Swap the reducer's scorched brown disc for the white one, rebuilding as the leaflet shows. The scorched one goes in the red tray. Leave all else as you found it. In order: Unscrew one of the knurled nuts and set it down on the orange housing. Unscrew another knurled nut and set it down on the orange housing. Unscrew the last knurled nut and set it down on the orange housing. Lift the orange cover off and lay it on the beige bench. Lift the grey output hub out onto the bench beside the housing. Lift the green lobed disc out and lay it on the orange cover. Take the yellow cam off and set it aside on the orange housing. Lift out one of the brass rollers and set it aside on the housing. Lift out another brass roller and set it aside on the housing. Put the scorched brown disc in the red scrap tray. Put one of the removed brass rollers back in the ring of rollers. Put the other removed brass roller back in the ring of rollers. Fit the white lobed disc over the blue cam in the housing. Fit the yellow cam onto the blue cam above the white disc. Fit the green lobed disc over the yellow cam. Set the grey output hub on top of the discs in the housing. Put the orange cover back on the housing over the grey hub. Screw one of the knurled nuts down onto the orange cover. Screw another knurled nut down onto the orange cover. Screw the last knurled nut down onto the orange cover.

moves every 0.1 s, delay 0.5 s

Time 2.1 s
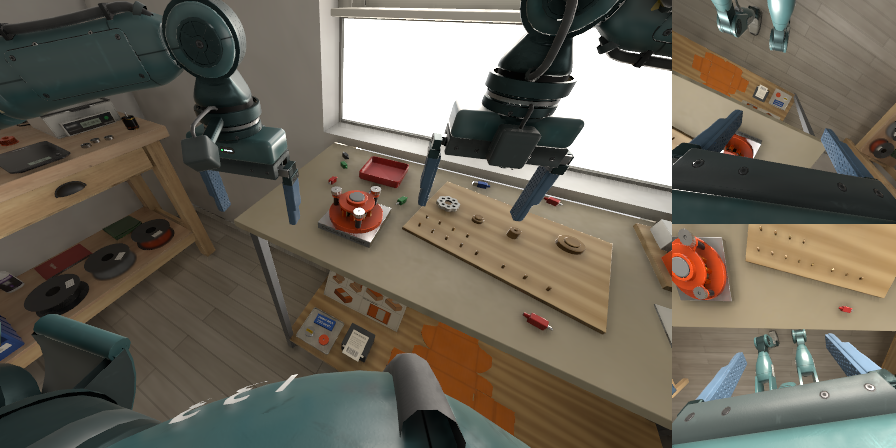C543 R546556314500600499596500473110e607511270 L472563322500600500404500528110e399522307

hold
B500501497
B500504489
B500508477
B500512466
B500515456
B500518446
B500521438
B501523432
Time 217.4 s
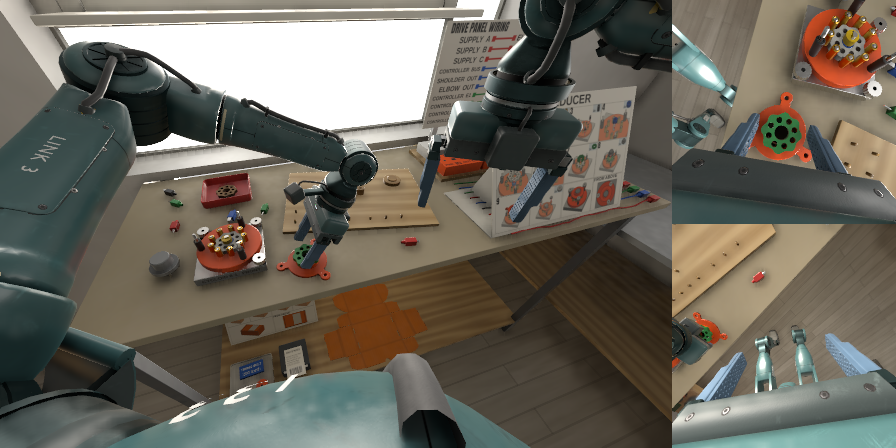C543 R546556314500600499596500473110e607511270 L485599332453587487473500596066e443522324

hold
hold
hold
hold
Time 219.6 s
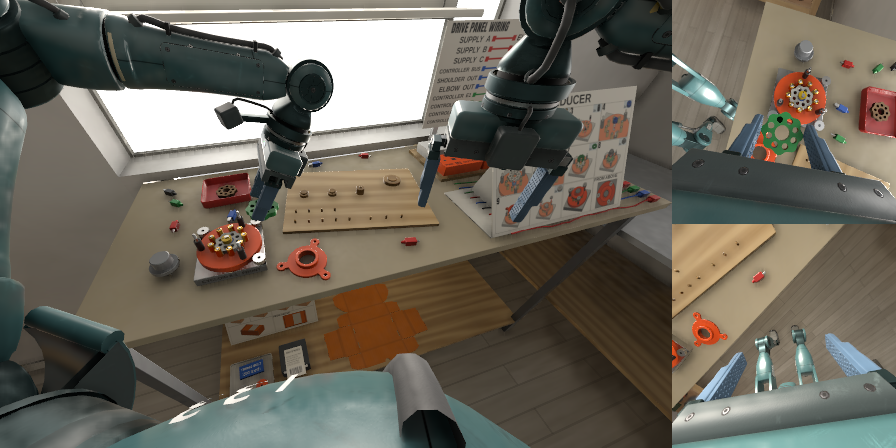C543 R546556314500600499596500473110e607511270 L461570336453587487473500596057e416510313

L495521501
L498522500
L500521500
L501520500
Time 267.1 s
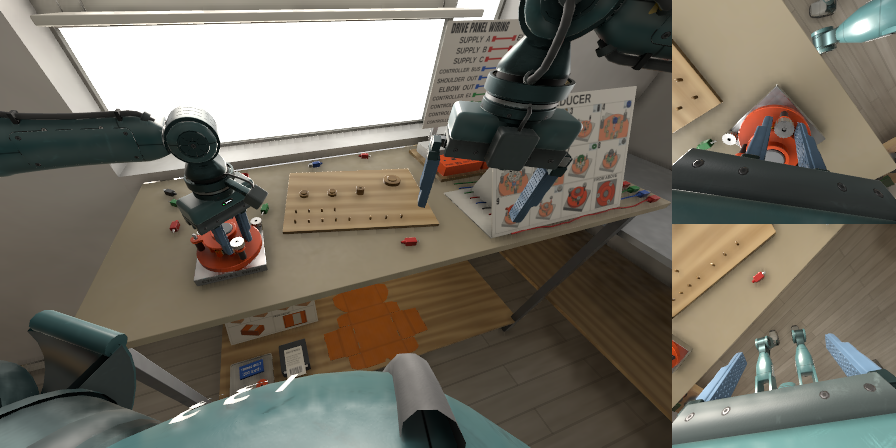C543 R546556314500600499596500473110e607511270 L455589330500600501454501411032e387528297

L500500500500500500500
L500500500500500500495
hold
hold
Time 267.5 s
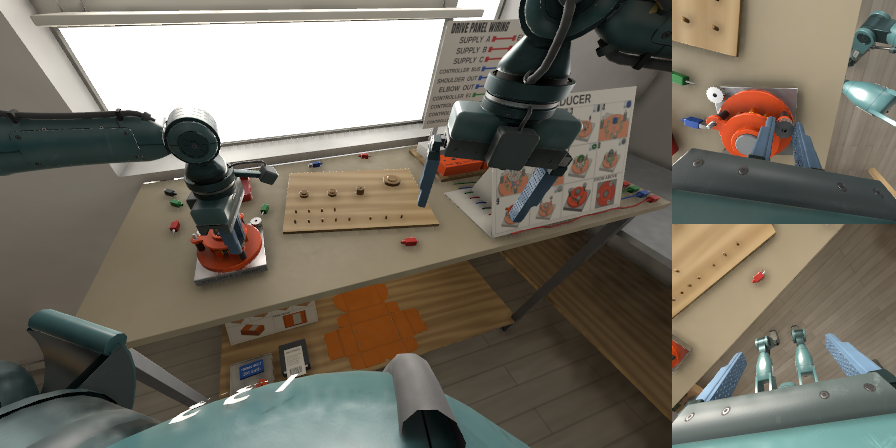C543 R546556314500600499596500473110e607511270 L455589330500600500512500401023e387527297

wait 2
L500500500500523500500
L500500500500546500500
L500500500500554500500e500500500
L500500500500554500500
L500500500500555500500
L500500500500555500500
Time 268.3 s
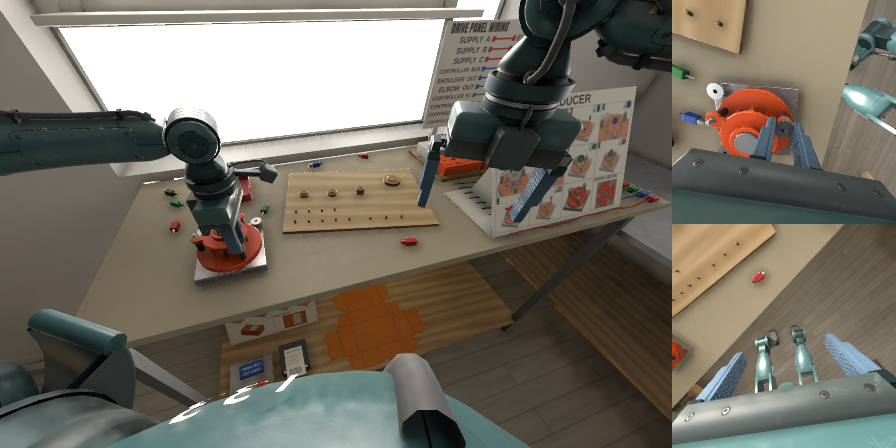C543 R546556314500600499596500473110e607511270 L455589330500600500499500400023e387528296

L500500500500555500500e499499499
L500500500500554499500
L500500500500554499500
L500500500500555500500
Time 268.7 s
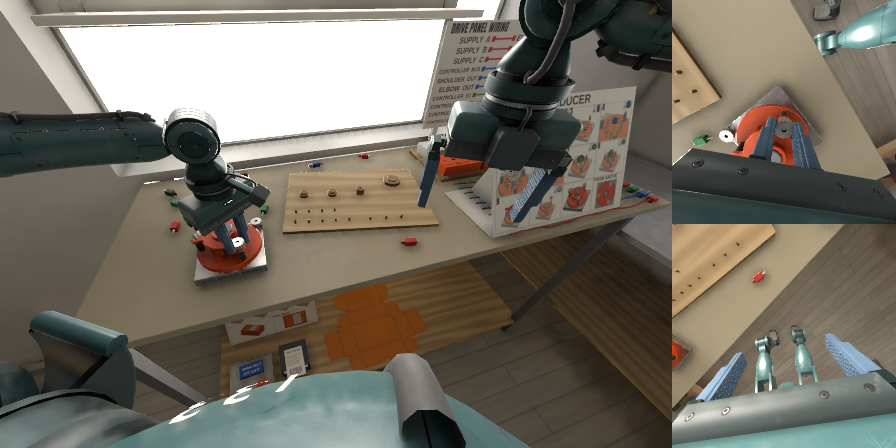C543 R546556314500600499596500473110e607511270 L455589330500600501426500432023e387529297

L500500500500555500500e500499500
L500500500500554500500
L500500500500554500500
L500500500500555500500
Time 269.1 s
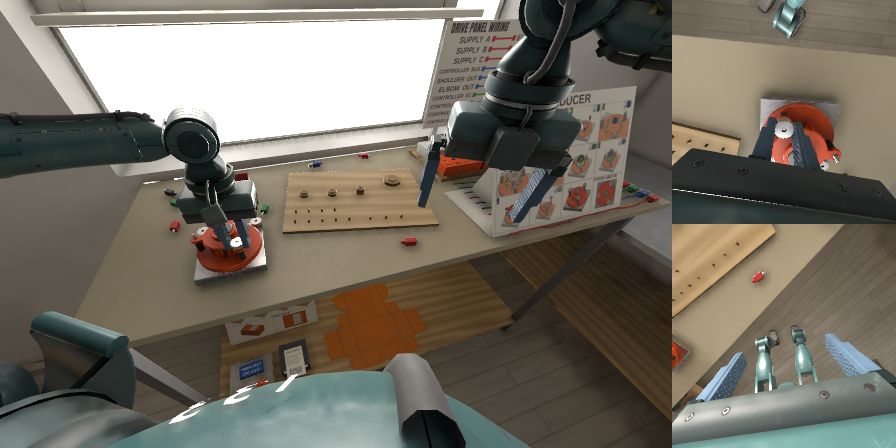C543 R546556314500600499596500473110e607511270 L455589330500600501400500508023e387529296

L500500500500555500500e500500500
L500500500500555500500
L500500500500555500500
L500500500500555500500
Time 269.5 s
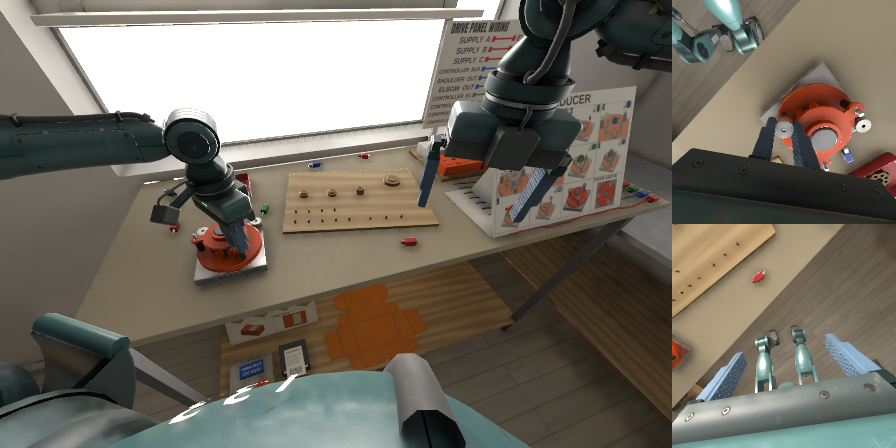C543 R546556314500600499596500473110e607511270 L455589330500600500438500578023e387530296

L500500500500555499500e501499500
L500500500500555499500
L500500500500554500500
L500500500500554500500
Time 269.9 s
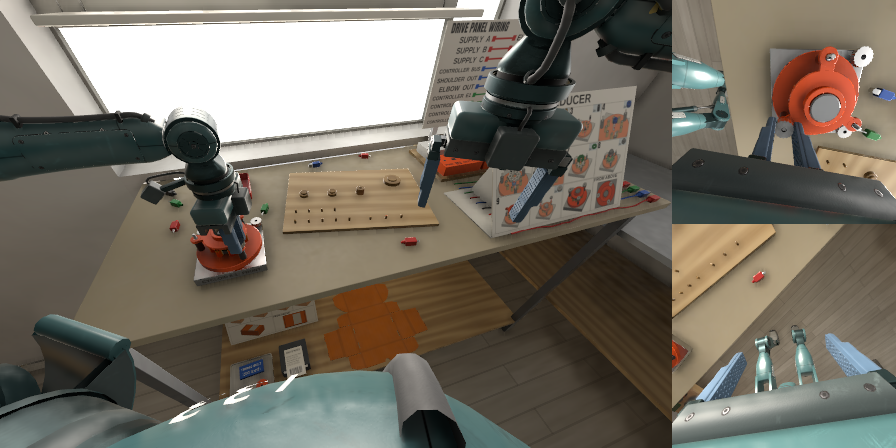C543 R546556314500600499596500473110e607511270 L455589330500600500515500599023e387530297

L500500500500555500500e500499500
L500500500500555500500
L500500500500555500500
L500500500500554500500
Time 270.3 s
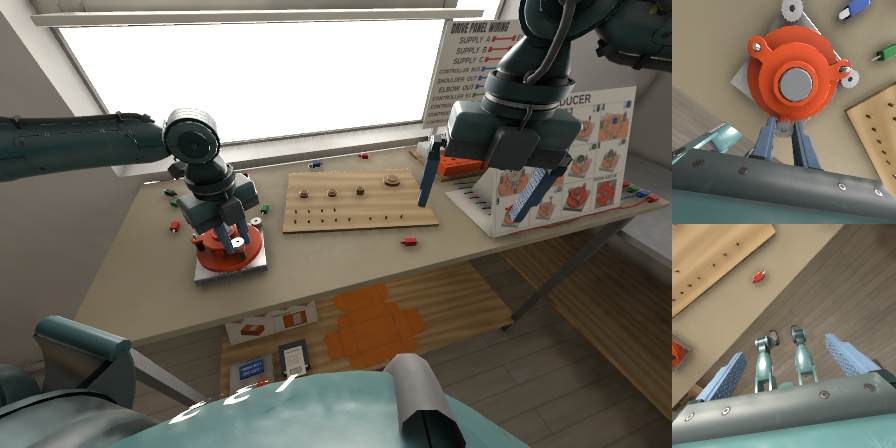C543 R546556314500600499596500473110e607511270 L455589330500600500583500556023e387531297

L500500500500554500500e500499500
L500500500500551499510
L500500500500531499509
L500500500500506500500
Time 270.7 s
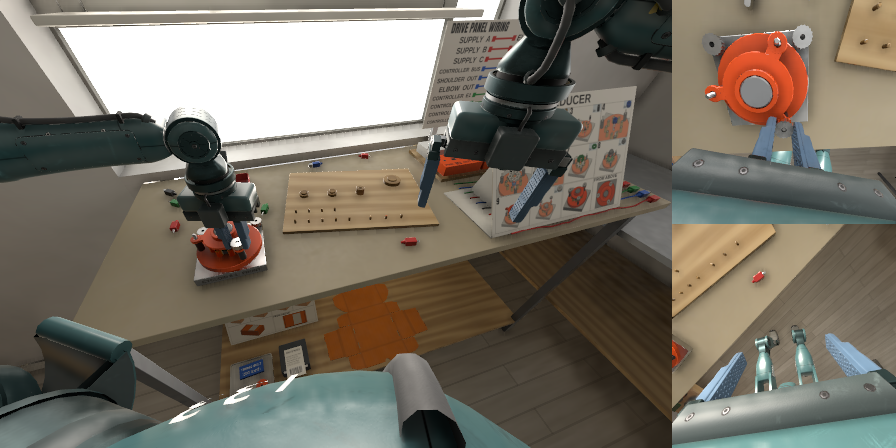C543 R546556314500600499596500473110e607511270 L455589330500600500597500477023e387531297

L500500501500478500500
L500500500500456500500
L500500500500446500500e501497500
L500500500500445500500
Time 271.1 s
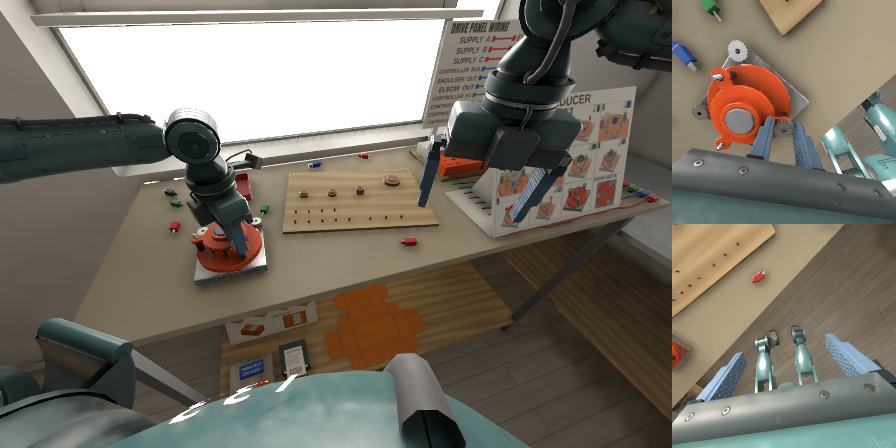C543 R546556314500600499596500473110e607511270 L455590330501600500562500422032e387531297

L500499500500445500500
L500500500499444500500
L500500500499445500500e502497501
L500500500500445501500
